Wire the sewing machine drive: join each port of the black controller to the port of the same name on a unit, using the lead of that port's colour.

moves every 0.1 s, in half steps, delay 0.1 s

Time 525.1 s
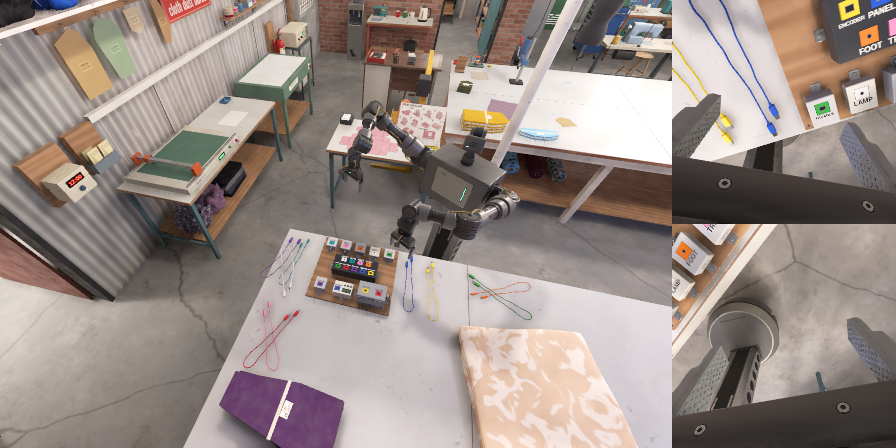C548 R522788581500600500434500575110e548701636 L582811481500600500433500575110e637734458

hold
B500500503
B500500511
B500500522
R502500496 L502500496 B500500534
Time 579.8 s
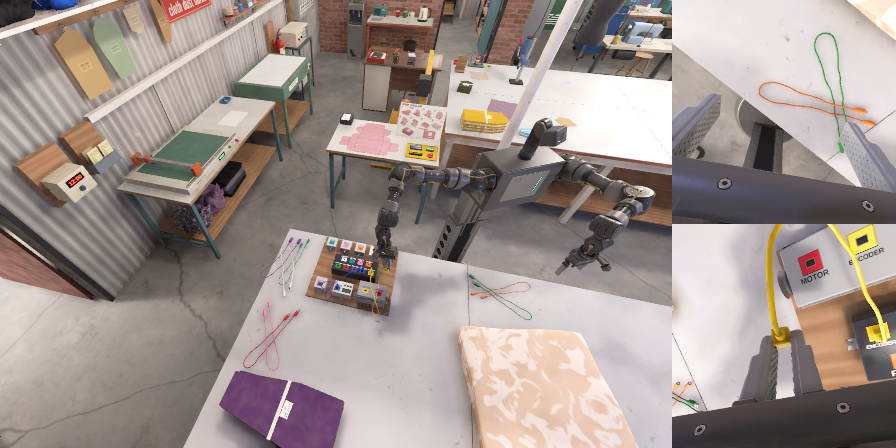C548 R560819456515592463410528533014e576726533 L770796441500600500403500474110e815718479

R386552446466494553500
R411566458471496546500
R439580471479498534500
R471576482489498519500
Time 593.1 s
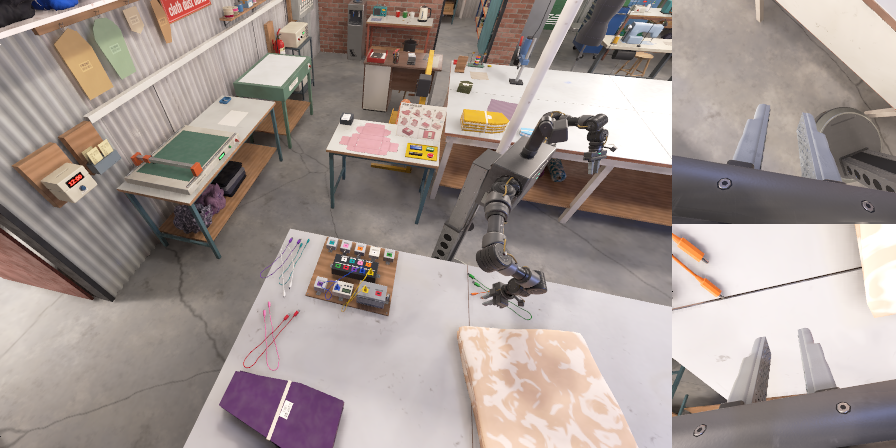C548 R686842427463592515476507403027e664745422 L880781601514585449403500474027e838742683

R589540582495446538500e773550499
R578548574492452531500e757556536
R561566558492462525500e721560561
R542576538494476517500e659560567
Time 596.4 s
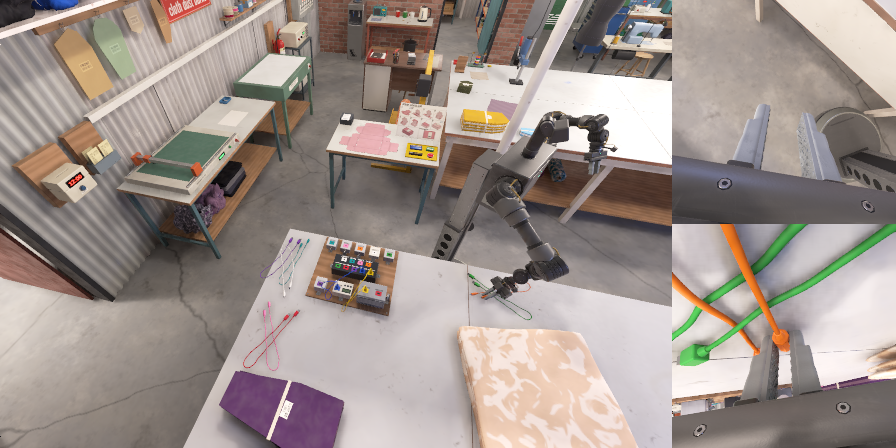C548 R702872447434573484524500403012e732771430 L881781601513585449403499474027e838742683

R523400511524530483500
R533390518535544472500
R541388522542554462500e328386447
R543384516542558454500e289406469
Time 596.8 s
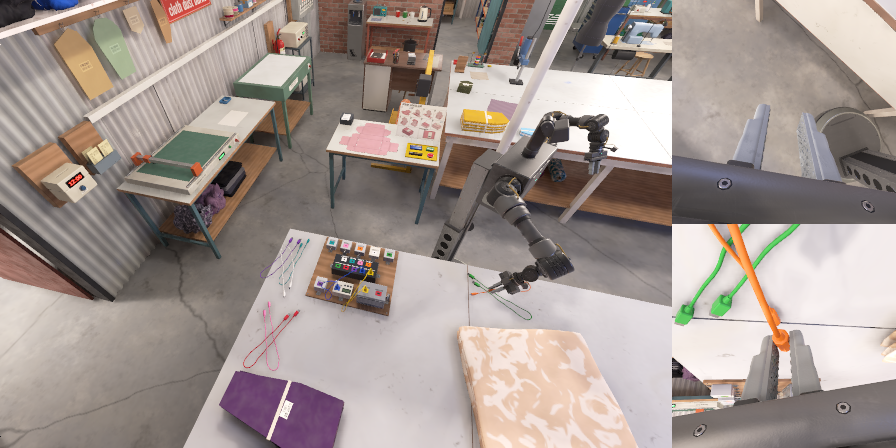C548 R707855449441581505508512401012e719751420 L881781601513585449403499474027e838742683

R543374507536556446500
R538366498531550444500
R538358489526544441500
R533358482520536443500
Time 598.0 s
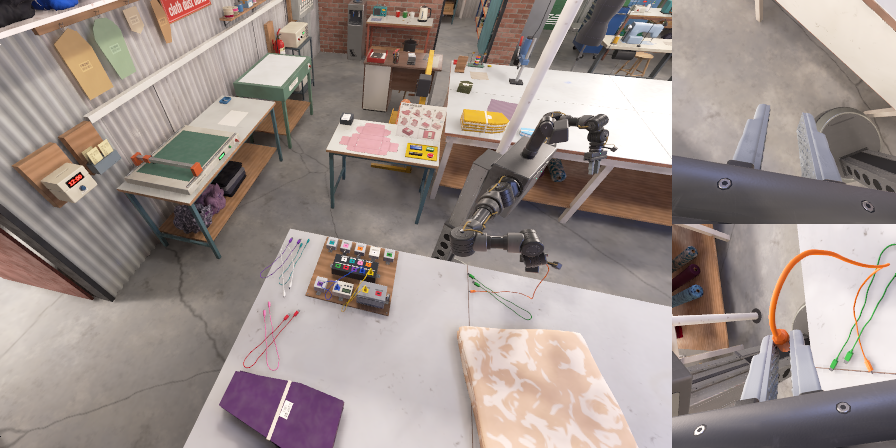C548 R719775442554574541489554417012e629741443 L881781601513585449403499474027e839742683

R472356498476500462500e475506526
R469362505474498466500e479494521
R467368513473496469500e480482519
R467380518470496475500e481474522
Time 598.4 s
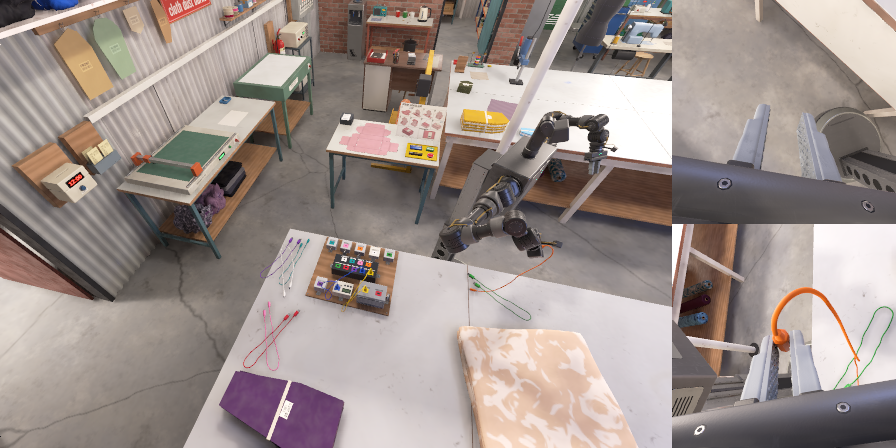C548 R714747442572563530501542409012e624743449 L881781601513585449403499474027e838742683

R470392521470494479500e481466522
R471398524469494481500e482462525 Le499500502
R471400524469494481500e483460527
R468402525469492481500e479458534
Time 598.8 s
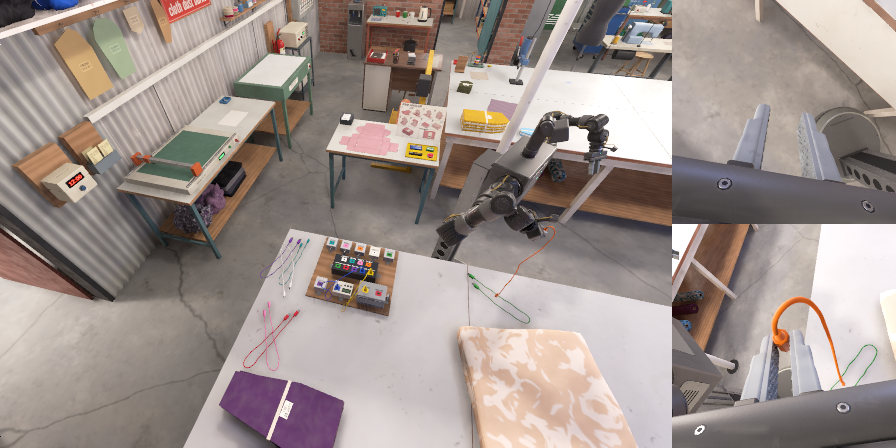C548 R708725446580557520509522403012e620737453 L881781601513585449403499474027e838742683

R472416522474492485500e478456538
R479436517479494488500e474464545
R489460510488498492500e482476533
Re490496515
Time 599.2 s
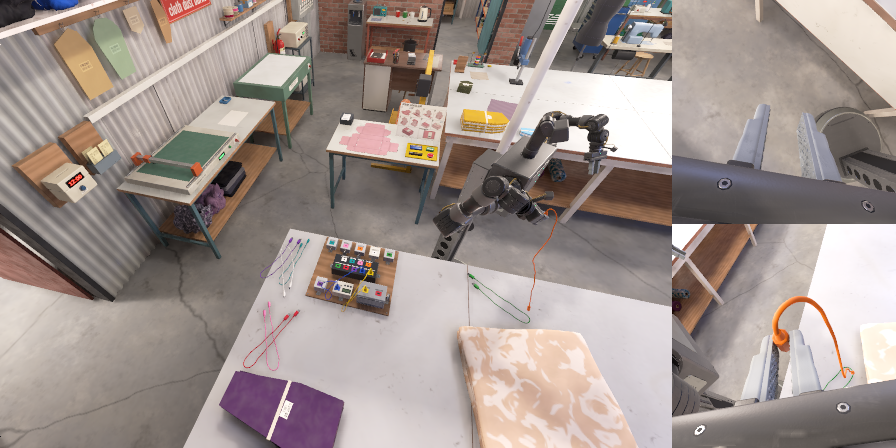C548 R702709450585552514515503401012e616728460 L881781601513585449403500474027e838742683

hold
R502500496
hold
hold
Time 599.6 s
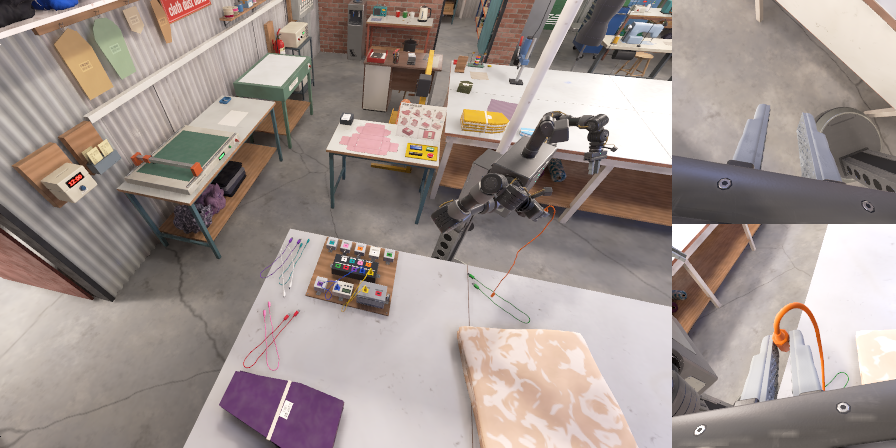C548 R702707450585550513515500401012e615728462 L881781601513585449403500474027e838742683

hold
hold
hold
hold
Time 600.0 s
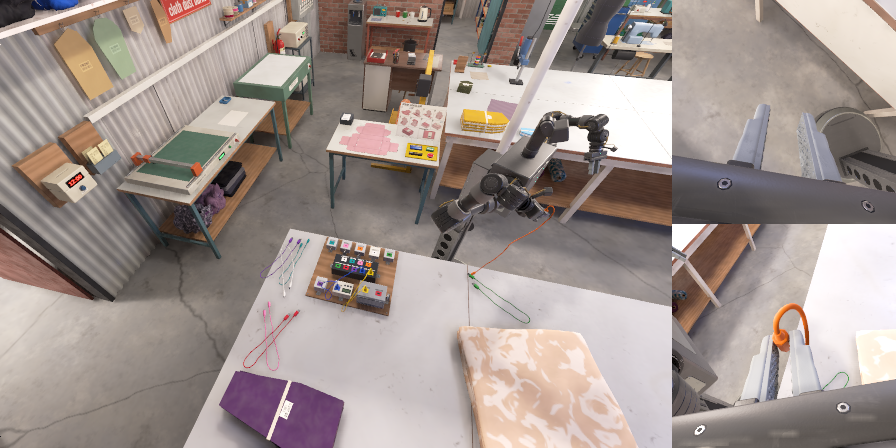C548 R702707451585550513515500401012e615727462 L881781601513585449403499474027e838742683

hold
hold
hold
hold
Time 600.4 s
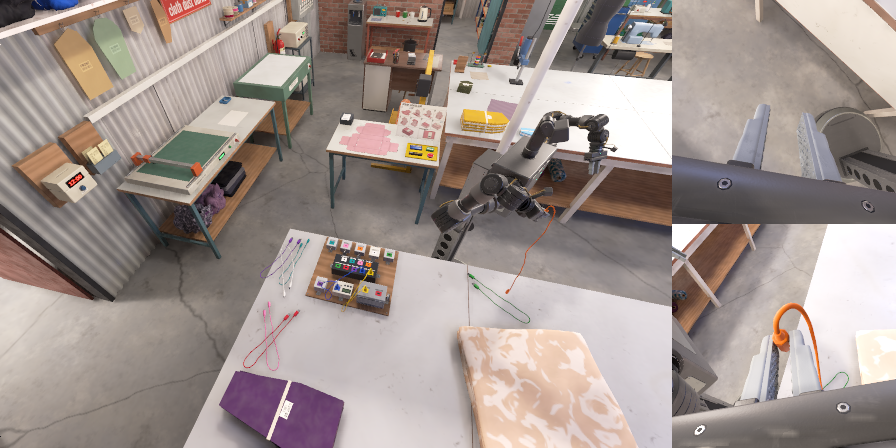C548 R702707450585550513515500401012e615727462 L881781601513585449403500474027e838742683

hold
hold
hold
hold
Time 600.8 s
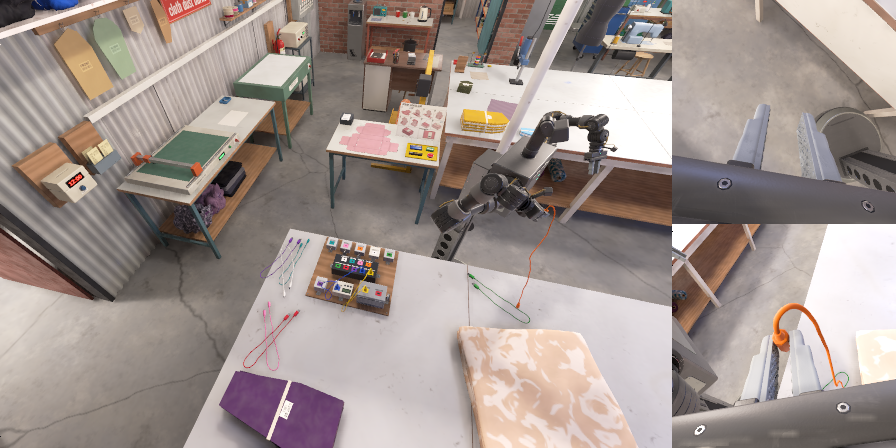C548 R702707450585550513515500401012e615727462 L881781601513585449403499474027e838742683

hold
hold
hold
hold
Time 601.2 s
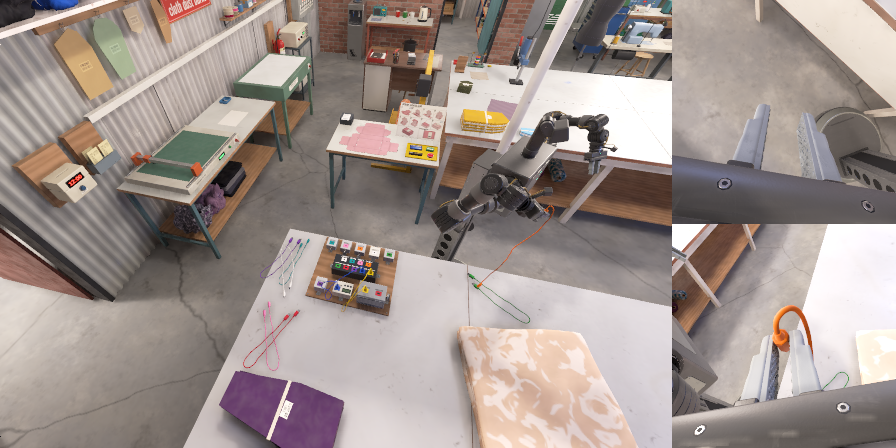C548 R702707450585550513515500401012e615727462 L881781601513585449403500474027e838742683

hold
hold
hold
hold
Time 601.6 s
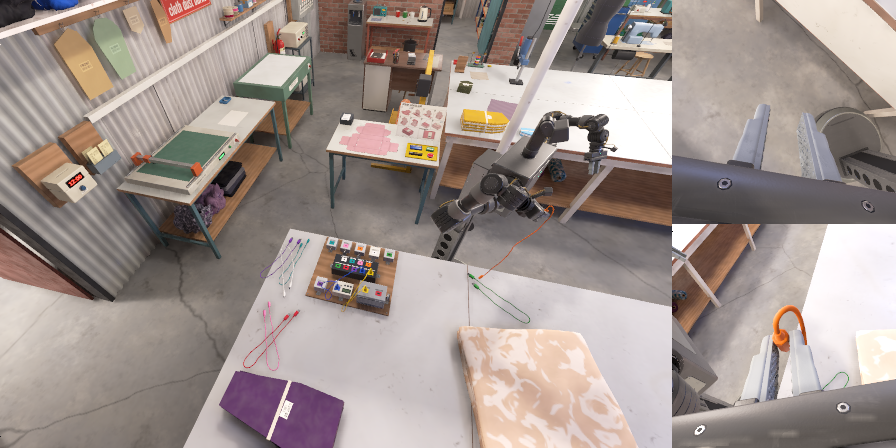C548 R702707450585550513515500401012e615727462 L881781601513585449403499474027e838742683

hold
hold
hold
hold
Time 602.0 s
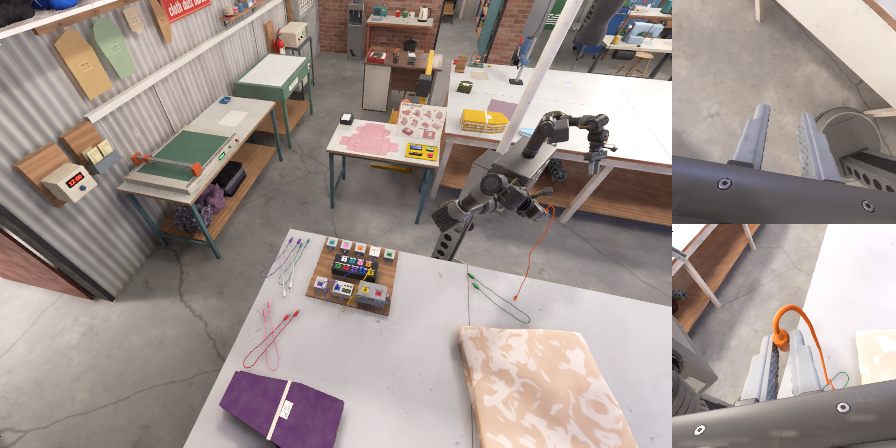C548 R702707450585550513515500401012e615727462 L881781601513585449403499474027e838742683

hold
hold
hold
hold
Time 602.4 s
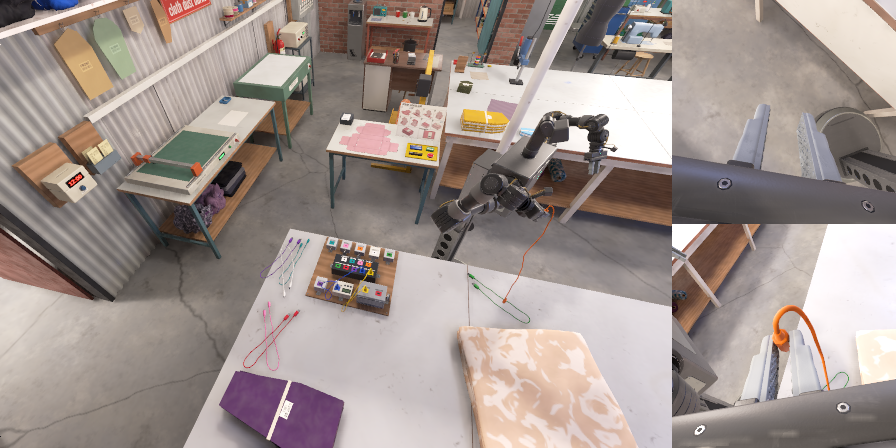C548 R702707450585550513515500401012e615727462 L881781601513585449403499474027e838742683

hold
hold
hold
hold
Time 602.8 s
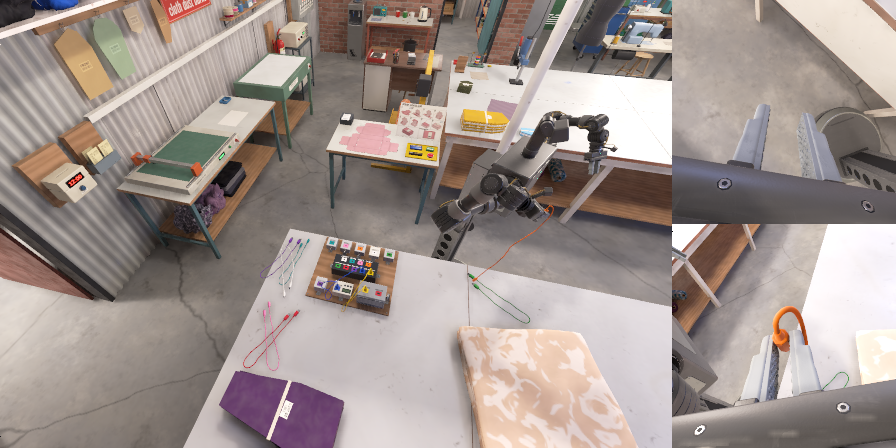C548 R702707450585550513515500401012e615727462 L881781601513585449403499474027e838742683

hold
hold
hold
hold
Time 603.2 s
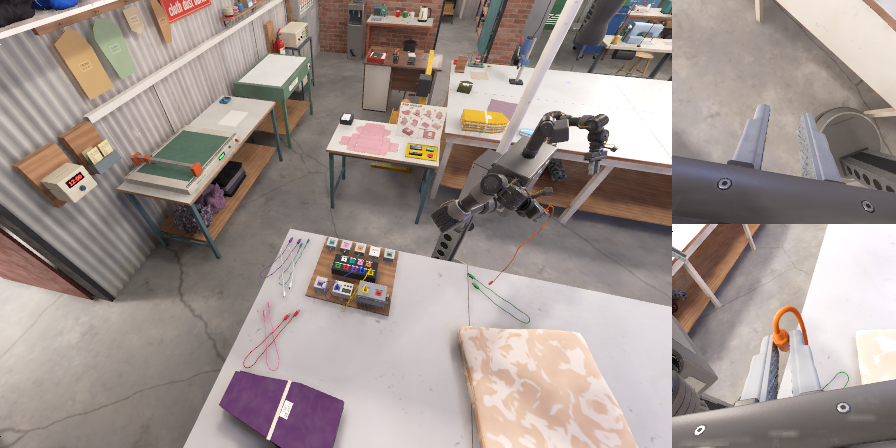C548 R702707450585550513515500401012e615727462 L881781601513585449403499474027e838742683

hold
hold
hold
hold
